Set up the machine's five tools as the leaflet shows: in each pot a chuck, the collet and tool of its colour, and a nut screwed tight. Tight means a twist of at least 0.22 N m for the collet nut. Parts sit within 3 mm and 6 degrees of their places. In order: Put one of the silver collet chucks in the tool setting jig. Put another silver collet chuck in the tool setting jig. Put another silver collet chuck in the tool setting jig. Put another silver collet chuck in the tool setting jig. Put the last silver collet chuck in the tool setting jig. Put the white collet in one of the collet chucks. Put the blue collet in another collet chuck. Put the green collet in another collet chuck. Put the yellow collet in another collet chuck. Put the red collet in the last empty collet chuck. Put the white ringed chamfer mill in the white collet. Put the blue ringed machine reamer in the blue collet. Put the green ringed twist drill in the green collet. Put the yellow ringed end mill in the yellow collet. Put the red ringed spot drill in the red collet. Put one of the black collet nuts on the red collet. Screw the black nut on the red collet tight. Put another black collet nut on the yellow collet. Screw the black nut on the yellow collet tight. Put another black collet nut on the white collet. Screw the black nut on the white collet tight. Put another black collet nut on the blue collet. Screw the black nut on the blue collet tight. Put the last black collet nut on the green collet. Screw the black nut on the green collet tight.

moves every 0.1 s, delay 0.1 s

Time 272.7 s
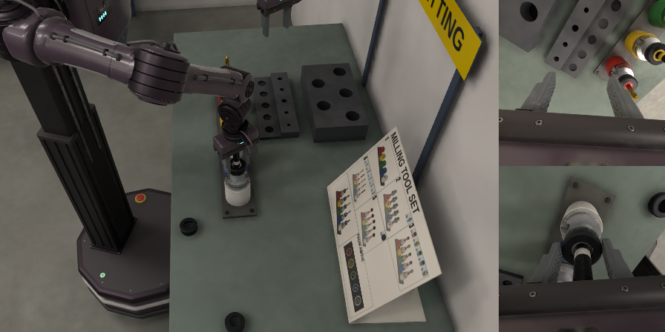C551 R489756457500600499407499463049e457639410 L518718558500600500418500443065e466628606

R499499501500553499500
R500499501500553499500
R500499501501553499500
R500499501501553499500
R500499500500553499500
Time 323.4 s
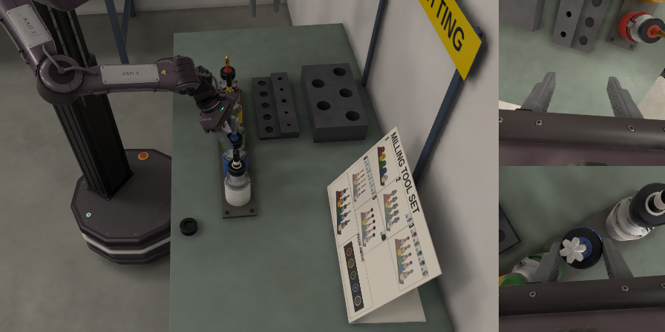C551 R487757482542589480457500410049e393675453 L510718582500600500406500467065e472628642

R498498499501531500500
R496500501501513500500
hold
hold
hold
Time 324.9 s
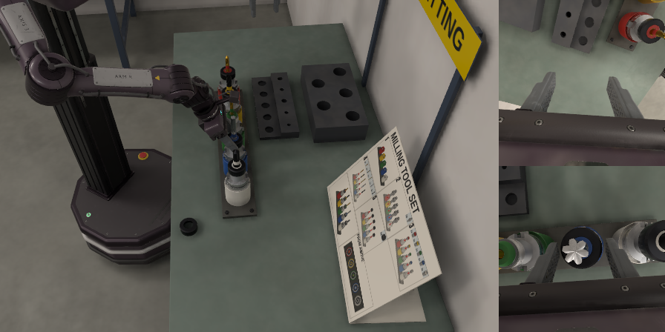C551 R487757482545589511525500403058e391666446 L510718582500600500406500467065e472628642

R498499500500460500500
R497499501500460500500
R497499501501459500500
R498499501501459500480e538484526
R498499501500459500500
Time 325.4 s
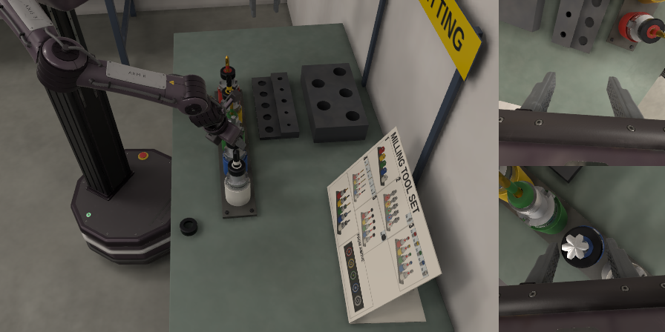C551 R487758482524589540586500449058e404658452 L510718582500600500406500467065e472628642

R498498500500465500500
R498498501500494500500
R498499501500525500500
R497499499500539499500
R498499499500542499500e466515475
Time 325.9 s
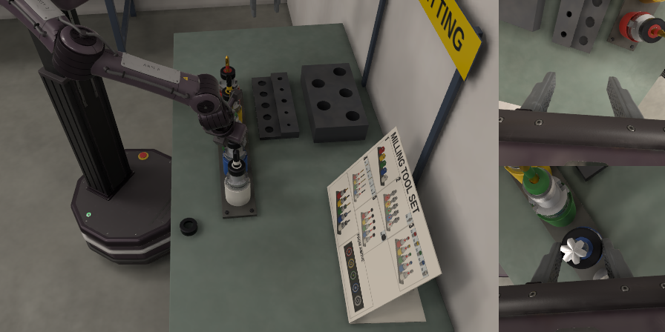C551 R487757482525589538584500446049e402660451 L510718582500600500406500467065e472628642

R498499499500542500500
R499498499501542500500
R499499499501542500500
R499498499501542500500
R498499499501542500500e499514509
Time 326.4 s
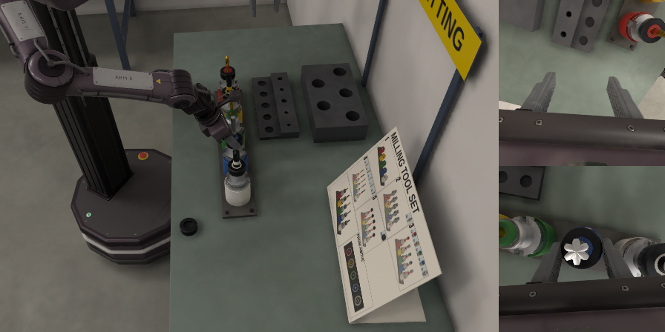C551 R487757482544589512528499404049e391666446 L510718582500600500406500467065e472628642

R498499499501541500500
R498499499501541500500
R498498498501541499510
R499498498501541499500
R498498499501535499500e514516529
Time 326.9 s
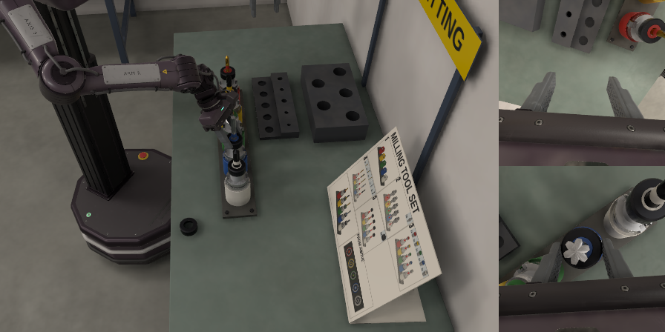C551 R487757482540589477451499413049e393676455 L510718582500600500406500467065e472628642

R499498499501506499500
R499500500501475500500
R498500498500461500500
R498499500500458499500
R498499501501458499500e495478479
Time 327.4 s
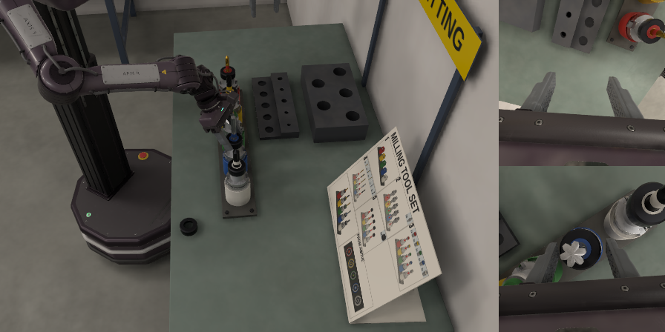C551 R487757481544589485469499405059e393675454 L510718581500600500406500467065e472628641

R499499502501458500500
R499499502500458500500
R498499502500458500500
R498498500501459500500
R498499500501459500500
